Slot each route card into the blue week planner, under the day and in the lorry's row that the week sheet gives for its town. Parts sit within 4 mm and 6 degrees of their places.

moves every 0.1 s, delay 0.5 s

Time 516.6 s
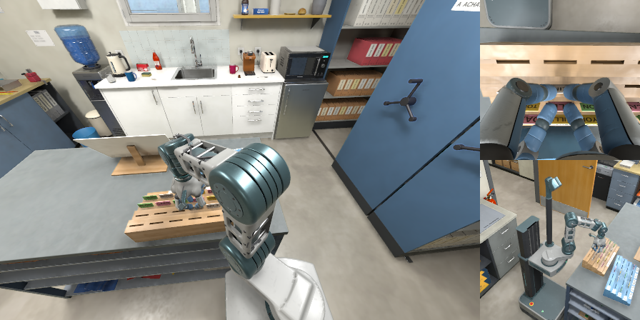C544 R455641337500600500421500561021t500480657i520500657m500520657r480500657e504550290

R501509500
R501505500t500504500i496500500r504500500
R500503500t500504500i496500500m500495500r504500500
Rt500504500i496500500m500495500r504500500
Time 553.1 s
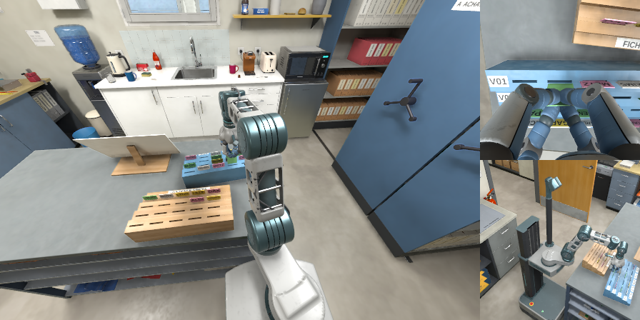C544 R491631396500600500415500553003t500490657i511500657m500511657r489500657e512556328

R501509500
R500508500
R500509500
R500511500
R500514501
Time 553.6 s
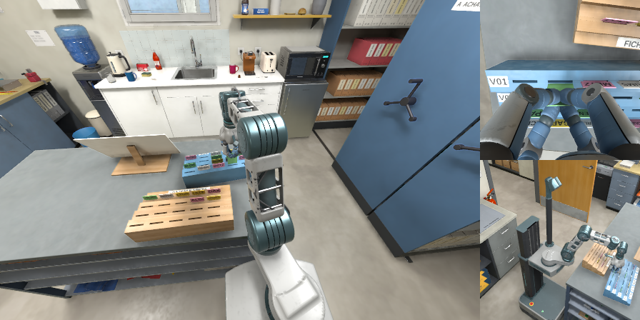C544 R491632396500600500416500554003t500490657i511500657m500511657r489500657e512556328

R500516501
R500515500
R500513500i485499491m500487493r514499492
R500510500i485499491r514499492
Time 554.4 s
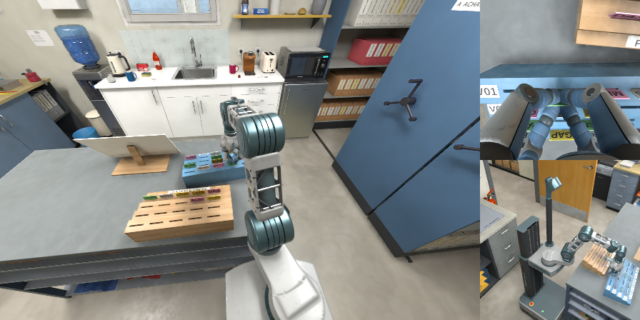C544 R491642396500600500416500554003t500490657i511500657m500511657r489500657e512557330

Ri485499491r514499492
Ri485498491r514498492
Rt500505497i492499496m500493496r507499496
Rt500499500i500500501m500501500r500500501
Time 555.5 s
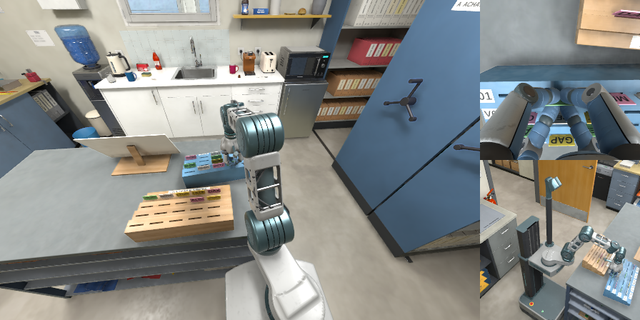C544 R491644396500600500416500554007t500487658i513500658m500513657r487500658e511557331

R476490469500502500500
R469497461500502500500
R466502458500502500500
R466505457499502500500
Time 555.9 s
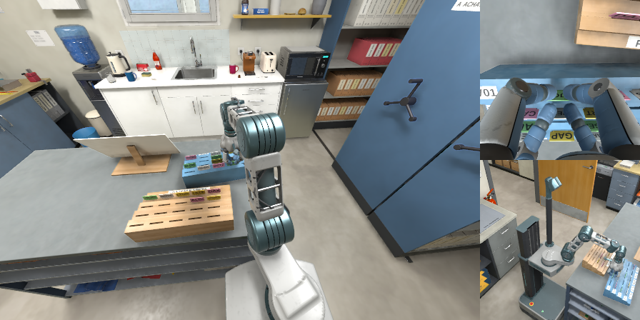C544 R491640396500600500416500555022t500480657i520500657m500521657r479500657e511556328

R467506456499502500500
R467506456499502500500
R466507457500503500500
R467508459
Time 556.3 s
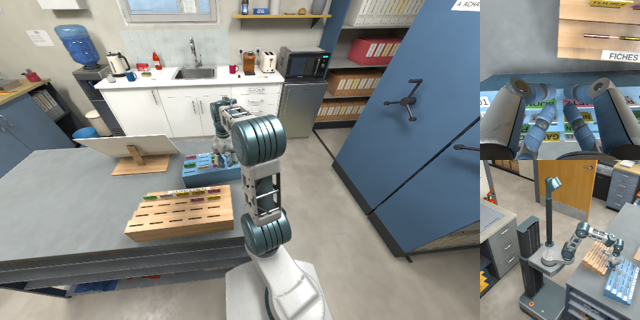C544 R480636383500600501418500557022t500480657i520500657m500520657r480500657e508553317

R470510462499501500500
R477511470499501500500
R486512481
R493509491
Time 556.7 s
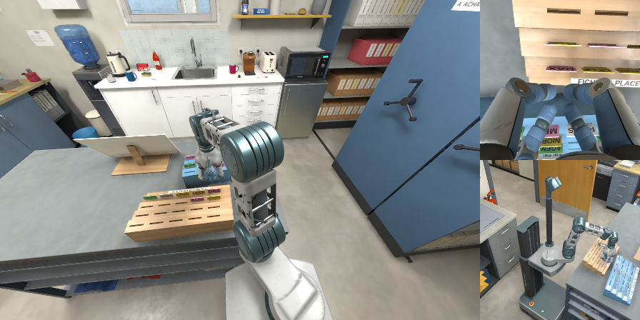C544 R466639364500600500420500559022t500480657i520500657m500520657r480500657e504551306

R498504497
hold
hold
hold
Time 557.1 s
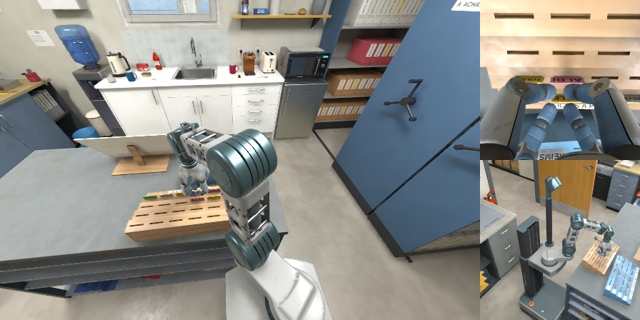C544 R455643350501600500421500561022t500480657i520500657m500520657r480500657e500551301

hold
R500505500
R500510500
R500514500
R501515500t500505500i495500500m500496500r504500500
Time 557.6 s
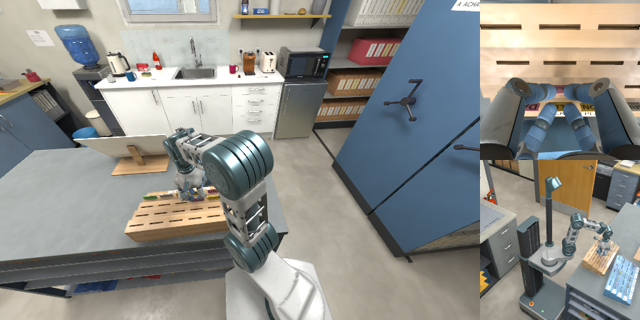C544 R454645348500600500421500561022t500480657i520500657m500520657r480500657e499551301

R501512500
R500507500t500505500i495500500m500496500
R500503500t500505500i495500500m500496500r504500500
R500502500t500505500i495500500m500496500r504500500
Rt500505500i495500500m500496500
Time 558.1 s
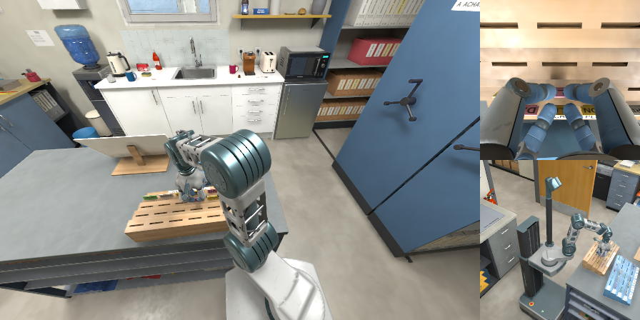C544 R454649348500600500421501561021t500480657i520500657m500520657r480500657e498551303

R500500500i495500500m500496500r504500500
R501494500t500502499i496500498m500497499r502500499e500499494
R501485500t500506496i491500494m500492495r508500495
R500471500t500510494i485500491m500486492r513500492
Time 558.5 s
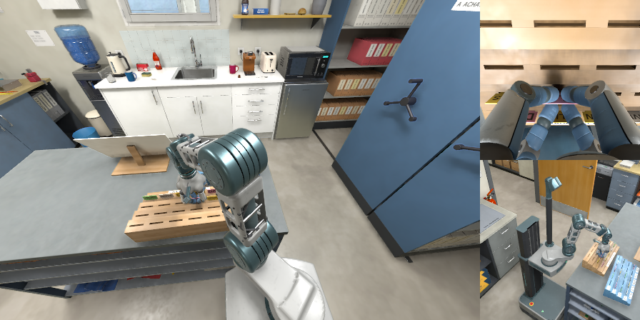C544 R454652349500600500421500561010t500486658i514500658m500515657r485500657e497552303

R500461502t500510494i485500491m500486492r514500492
R500458510
R499461520501499500500m500488493r512500493
R499468535501498501500
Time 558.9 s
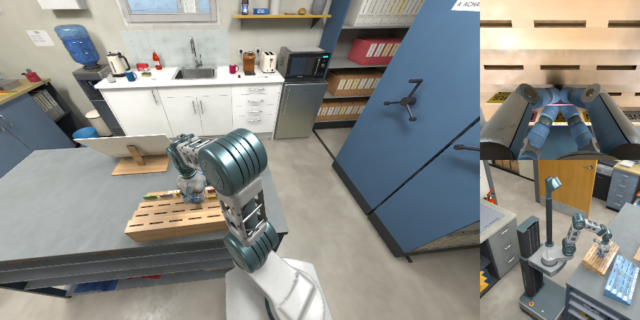C544 R454651348500600500421500561006t500488658i512500658m500513658r486500658e497551301

R498476545501497501500
R498483553501497501500
R498488555502497501500
R499491555502498501500
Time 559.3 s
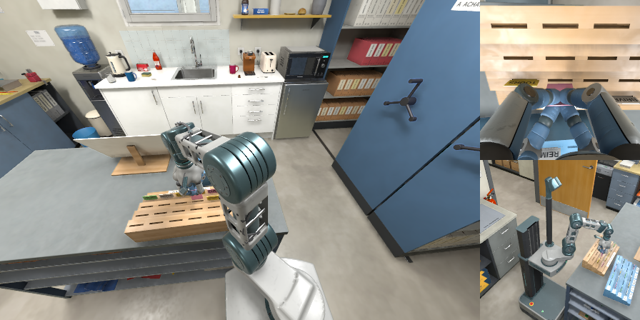C544 R454635351500600500421500561003t500490657i511500657m500511656r488500656e500551300

R498492555502498501500
R498494555502497501500
R498498555503497501500
R499508551503498501500
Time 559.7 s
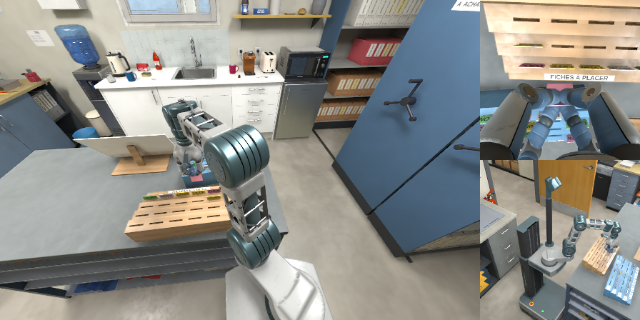C544 R453625370499600502418498558003t500490657i511500657m500511656r488500656e497554314

R498519545502498501500
R498531533
R499537521
R499531509
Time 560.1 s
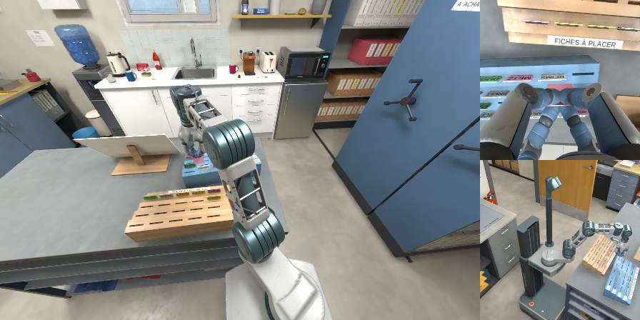C544 R452622393498600504416496555003t500490657i511500657m500511656r488500656e492564332

R500521503
R500510501
hold
hold
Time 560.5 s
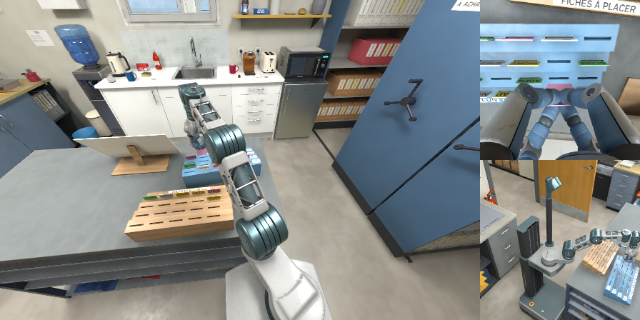C544 R452631409497600505415495553003t500490657i511500657m500511656r488500656e490575344

hold
R499504500500501500500
R499508499r511499494
R499510499500501500500
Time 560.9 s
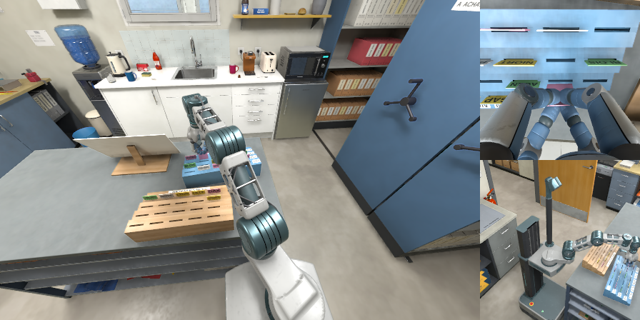C544 R452639411497600506415494553003t500490657i511500657m500511656r488500656e490575344

R500508500
R500509501
R499512502
R499514503
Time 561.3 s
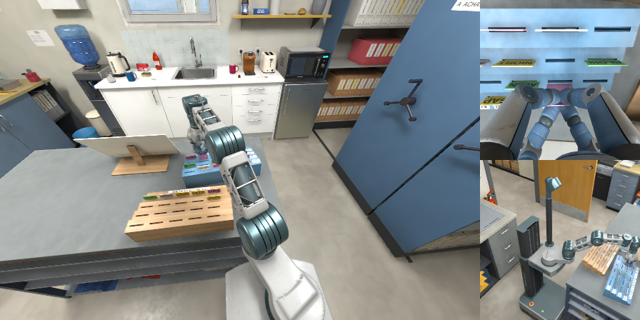C544 R451640411497600506416494554003t500490657i511500657m500511656r488500656e489575344

R499515503
R499516502
R499514501
R500510500
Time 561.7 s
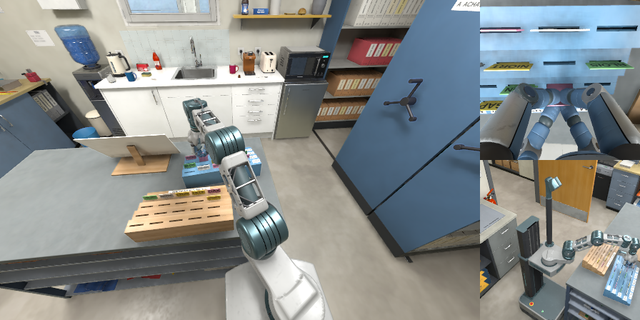C544 R451645411497600506416494554003t500490657i511500657m500511656r488500656e489576345

R500507500
hold
Ri485499491r511499494
Ri485499491r511499494
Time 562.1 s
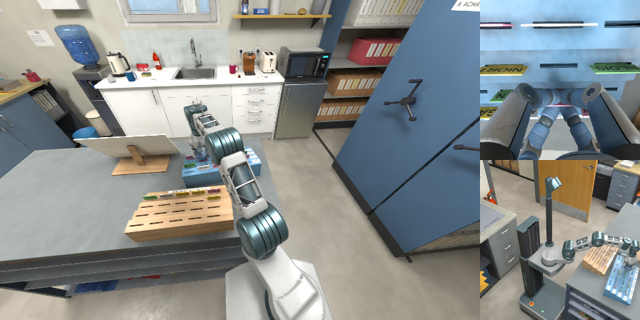C544 R450651412497600506416494554003t500490657i511500657m500511656r488500656e488578346

Ri486499491r511499494
Ri486499492r511499494
Rt500504498i493499496m500494497r506499497
R500499500t500499500i500500501m500501500r499500500
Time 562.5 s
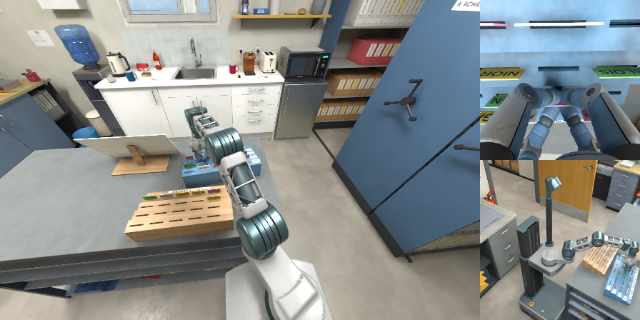C544 R450652412497600506416494554006t500488657i512500657m500513657r487500656e488578346

Rt500498500i502500500m500502500r498500500
R500499500t500496500i504500500m500504500r496500500
R500495500t500493500i507500499m500507500r493500500
R501490500t500492500i508500499m500508500r492500500
R501481498t500495500i505500500m500504500r496500501
R502472494m500501501
R506468483500501500500
R511472469499502499500
R515480459498502499500
R516488453498502499500t500500501e512467460
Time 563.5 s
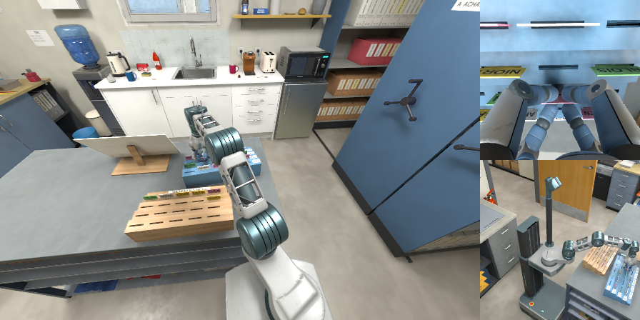C544 R451650412497600506416494554020t500481657i519500657m500520657r480500656e489577345

R517495451498502499500
R517498449498502499500
R518500449497502499500
R518501450497502499500
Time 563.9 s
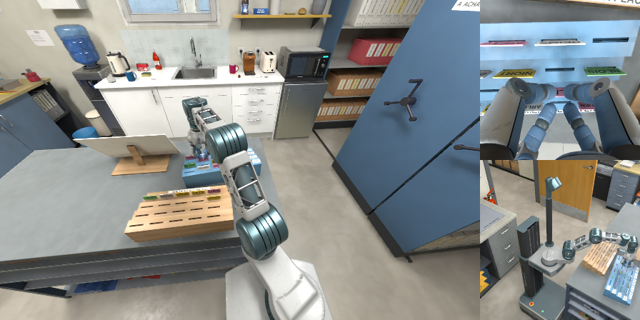C544 R454638403497600506417494556021t500480657i520500657m500520658r480500657e493565335

R517502449497502498500
R518504449498502498500
R517509453498502499500
R514516460
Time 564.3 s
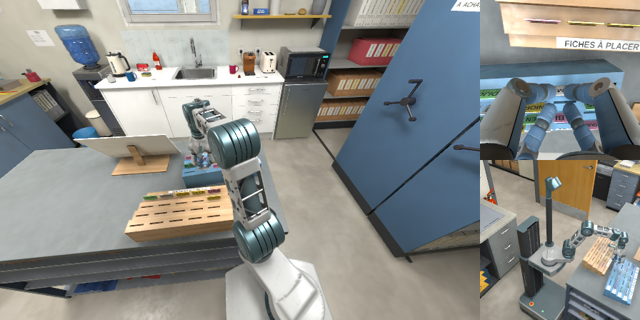C544 R461636382498600504419496558021t500480658i520500657m500520658r480500657e500554317

R510519472498501499500
R505517485
R502512494
hold
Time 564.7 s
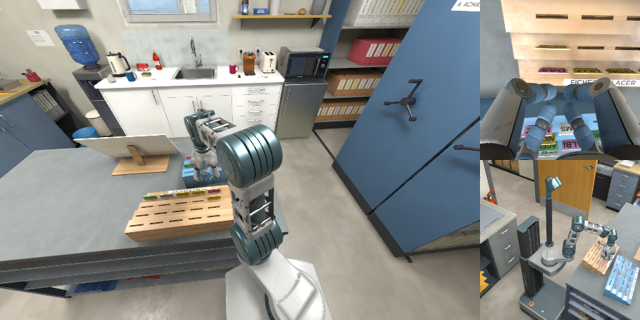C544 R468637361499600502420498560021t500480658i520500657m500520658r480500657e507550301

hold
hold
hold
R500505501
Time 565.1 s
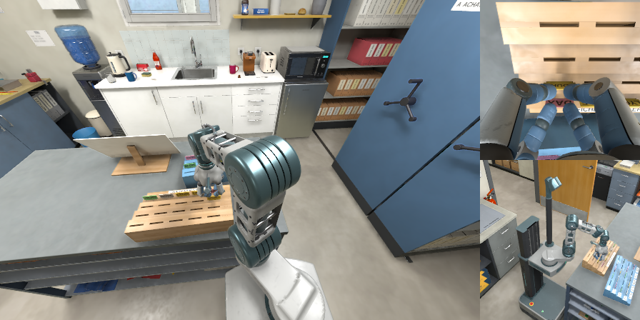C544 R471644351500600500421500561021t500480658i520500657m500520658r480500657e509550296

R500511500
R500514500
R500514500t500506500i496500501m500494500r504500501
R500511500
R501508500t500506499i496500500r505500500
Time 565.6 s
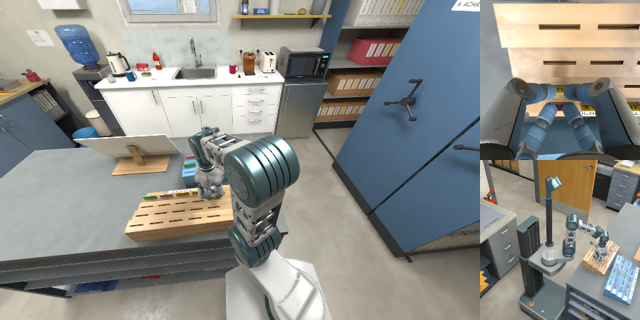C544 R471645351500600500421500561021t500480658i520500657m500520658r480500657e508550297

R501504500t500506500i494500500m500494500r506500500
R500502500t500506500i494500500m500494500r506500500
Rt500501500m500494500r506500500
R500500500t500501499i498500499m500498499r502500499
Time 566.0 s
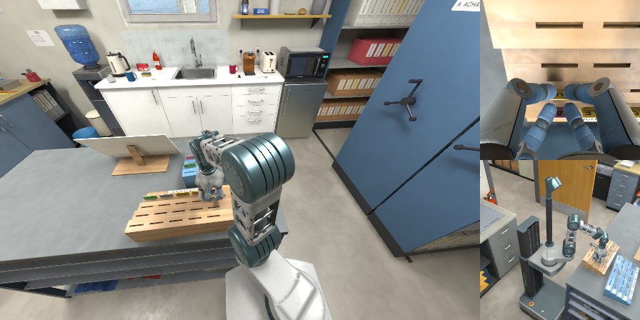C544 R471651351500600500421500561016t500483658i519500658m500517658r481500658e507550299

R500494500t500506496i493500496m500492495r507500495
R500486500t500511495i488500493m500487492r513500492
R500474500t500512494i484500491m500483490r516500491
R500465501e506500486
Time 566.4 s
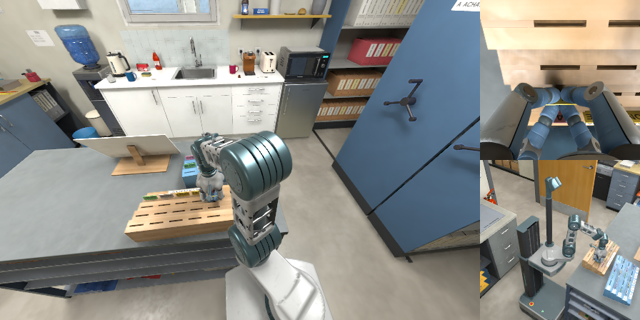C544 R471652351500600500421500561005t500488659i513500658m500512659r487500658e506550300

R497464509500499500500i486500492
R493469518
R489474532500498500500
R485477543500497500500
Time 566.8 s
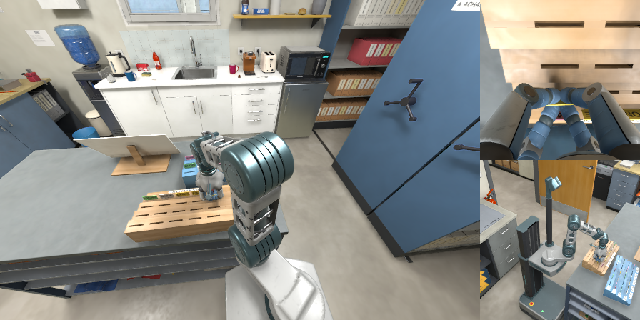C544 R471648351500600500421500561003t500489657i512500657m500511658r488500657e508550297

R482481548500497500500
R481484550500497500500
R482485551501497500500
R482488551501497501500
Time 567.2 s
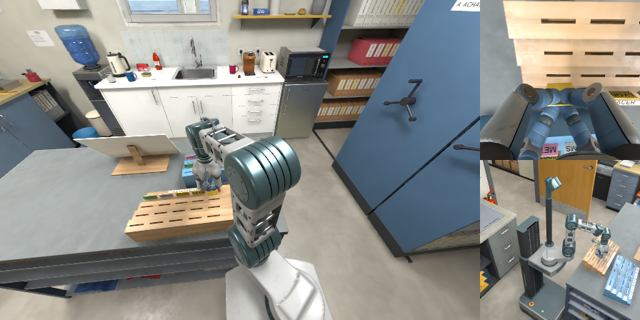C544 R469634356500600500420500560002t500489657i511500657m500511658r489500657e507550299

R481495550501497501500
R483505547501497500500
R486518537
R491527525
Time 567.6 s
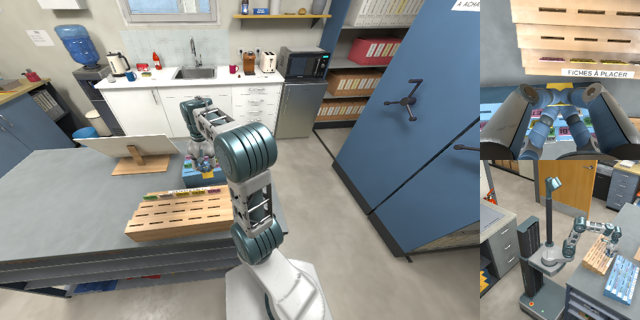C544 R462626375500600500418500557002t500490657i511500657m500511658r489500657e500554317

R496526513
R498520506
R499511501
hold
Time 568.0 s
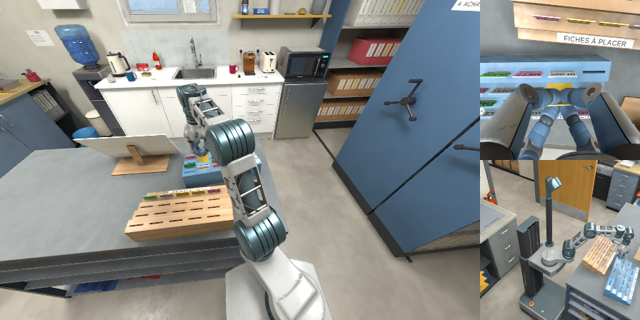C544 R455625395500600500415500553002t500490657i511500657m500511658r489500657e492566334

hold
hold
R500504500500501500500
R500507500500503500500
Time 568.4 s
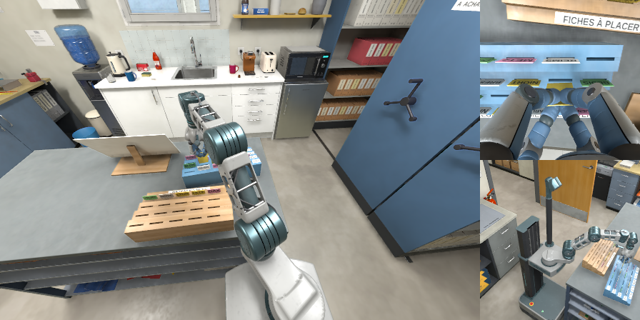C544 R453634400500600501415500553002t500490657i511500657m500511658r489500657e490569338

R500508500
R500508500
R500509500
R500511500
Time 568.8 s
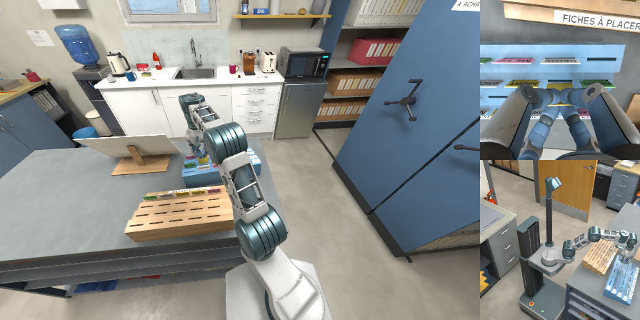C544 R453635400500600501415499553002t500490657i511500657m500511658r489500657e490568337

R500514500
R501516500
R500516500
R500514500
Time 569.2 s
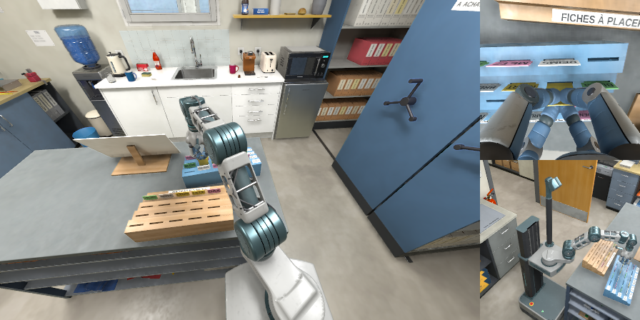C544 R453638400500600501417499555002t500490657i511500657m500511658r489500657e490569338

R500510500
R500506500
hold
R500501500
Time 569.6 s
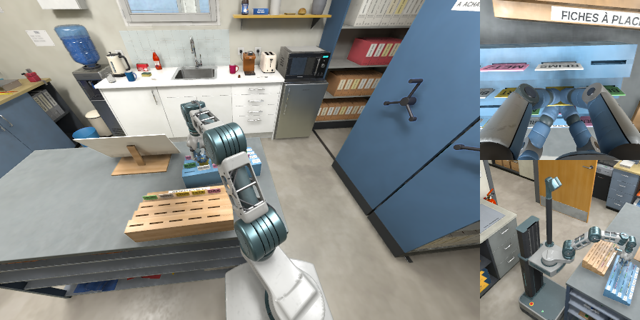C544 R453644400500600501417500555002t500490657i511500657m500511658r489500657e490569338

hold
hold
R501499500t500508496i489500494m500487493r511500494
Rt500503499i496500498m500496498r504500498
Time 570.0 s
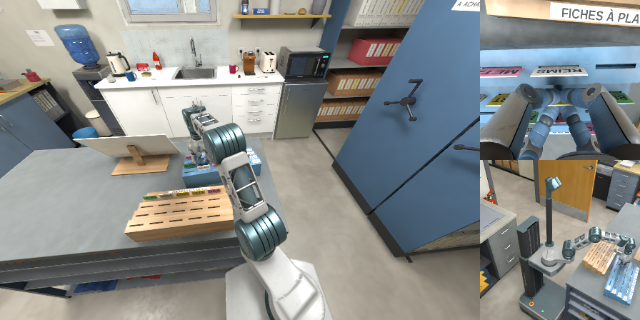C544 R453648400500600501417499555002t500490657i511500657m500511658r489500657e490570339

R500499500t500499500i501500500m500501500r499500500
R500497500t500497500i503500500m500503500r497500500
R500492500t500495500i505500500m500505500r495500500
R499486499t500491499i509500499m500509499r492500499
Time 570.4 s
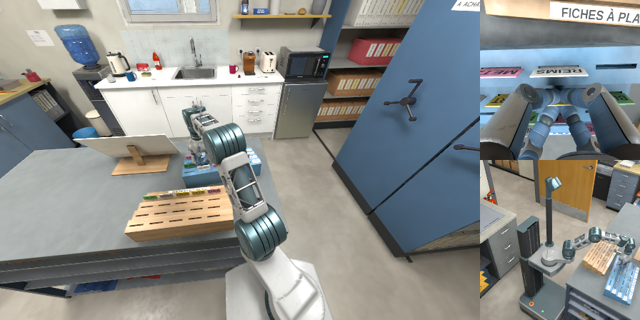C544 R453648400500600501417499555002t500489657i511500657m500511658r489500657e490570339

R495478496i508500500r493500500
R489474490t500496500i503500500m500504500r497500500
R477479480500501500500m500501500
R467488471
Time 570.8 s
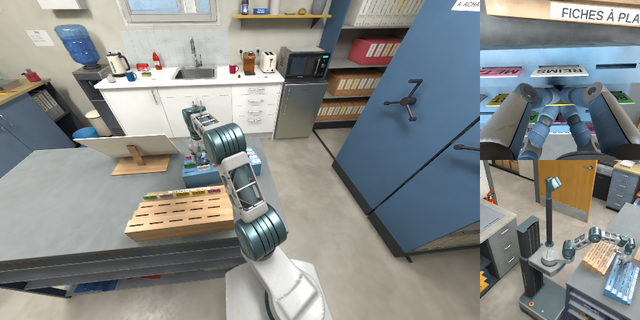C544 R453647400500600501417499555007t500487658i514500657m500513658r486500658e490570338

R460498466499502500500
R459504465499502500500
R458507465
R458508464500501500500
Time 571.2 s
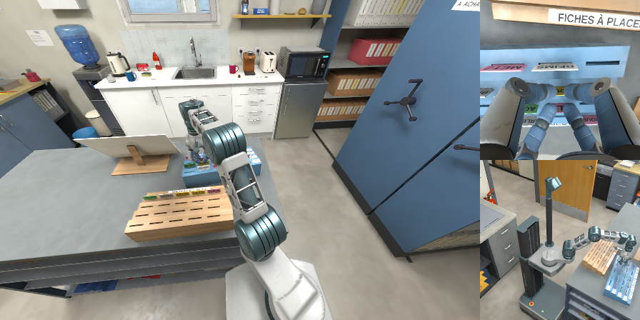C544 R450639397500600501417499556022t500479657i521500657m500520657r480500657e488568335

R458509464500502500500
R459509464500502500500
R459509465500502500500
R459509465
